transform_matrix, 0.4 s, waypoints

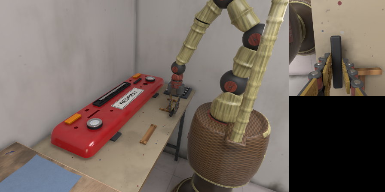R 332 -61 851, 0 0 -100, 100 1 0, 19. Base. Camera 69 958 1471, 37 -81 -46, -90 -43 3
matrix: -0.009 1.000 -0.001 0.332 1.000 0.009 -0.002 -0.061 -0.002 -0.001 -1.000 0.851; gripper: 0.019
base: 0.000 0.000 0.000

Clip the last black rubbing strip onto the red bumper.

matrix: -0.010 1.000 -0.002 0.444 1.000 0.010 -0.001 0.044 -0.001 -0.002 -1.000 0.908; gripper: 0.000
